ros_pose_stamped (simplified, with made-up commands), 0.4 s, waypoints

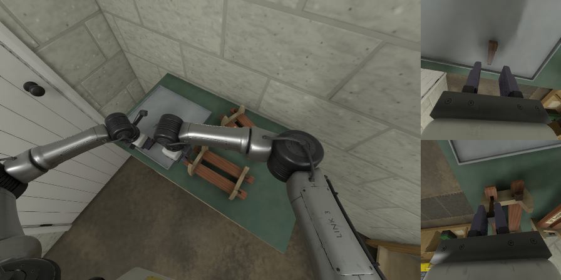R 399 169 136, -2 -9 -100, 96 -27 1, 17. L 428 371 72, 14 -4 -99, -24 -97 0, 37. Base. Head 15 64. Camera 220 16 701, 42 11 -90, 25 -97 0
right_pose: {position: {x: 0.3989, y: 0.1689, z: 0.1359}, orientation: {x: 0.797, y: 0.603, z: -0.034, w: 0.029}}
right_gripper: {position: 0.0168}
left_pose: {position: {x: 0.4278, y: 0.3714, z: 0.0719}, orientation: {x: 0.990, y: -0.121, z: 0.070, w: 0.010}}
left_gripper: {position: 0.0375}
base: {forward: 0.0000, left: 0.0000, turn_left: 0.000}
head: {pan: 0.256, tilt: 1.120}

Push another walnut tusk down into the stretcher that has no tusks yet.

right_pose: {position: {x: 0.3988, y: 0.1677, z: 0.1188}, orientation: {x: 0.798, y: 0.601, z: -0.035, w: 0.028}}
right_gripper: {position: 0.0000}
left_pose: {position: {x: 0.4281, y: 0.3709, z: 0.0719}, orientation: {x: 0.990, y: -0.122, z: 0.071, w: 0.009}}
base: {forward: -0.0001, left: 0.0000, turn_left: 0.000}
head: {pan: 0.254, tilt: 1.120}
